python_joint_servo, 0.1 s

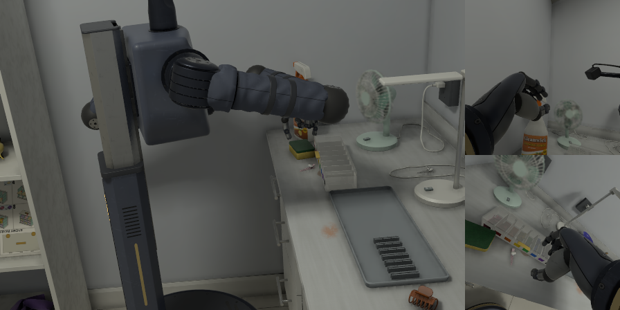R joints 74 10 -93 119 36 -115 117, 424 15 140, 9 -2 -100, 95 -30 9, 40, tips 15 9 124, 15 84 125, 6 44 75, -9 40 66, -21 39 60. L joints -50 20 8 137 24 27 27, 354 242 231, 89 -43 -13, -32 -40 -86, 15, tips 15 -32 124, 21 -62 125, 4 -62 125, -13 -62 121, -28 -64 109. Torso joints 660. Base. Camera -164 -1438 753, 23 89 -39, 96 -28 -8
right.servo_j([1.288, 0.177, -1.630, 2.075, 0.630, -2.008, 2.044])
right.gripper.move(0.040)
right.move_thumb(0.015, 0.009, 0.124)
right.move_index(0.015, 0.084, 0.125)
right.move_middle(0.006, 0.044, 0.075)
right.move_ring(-0.009, 0.040, 0.066)
right.move_little(-0.021, 0.039, 0.060)
left.servo_j([-0.872, 0.346, 0.136, 2.392, 0.426, 0.478, 0.467])
left.gripper.move(0.015)
left.move_thumb(0.015, -0.032, 0.124)
left.move_index(0.021, -0.062, 0.125)
left.move_middle(0.004, -0.062, 0.125)
left.move_ring(-0.013, -0.062, 0.121)
left.move_little(-0.028, -0.064, 0.109)
torso.move(0.660)
base.move(0.000, 0.000, 0.000)

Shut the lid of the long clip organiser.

right.servo_j([1.391, 0.200, -1.629, 2.178, 0.829, -2.016, 2.157])
right.move_little(-0.021, 0.039, 0.059)
left.servo_j([-0.871, 0.347, 0.135, 2.389, 0.426, 0.479, 0.467])
torso.move(0.661)
base.move(0.000, 0.000, -0.001)
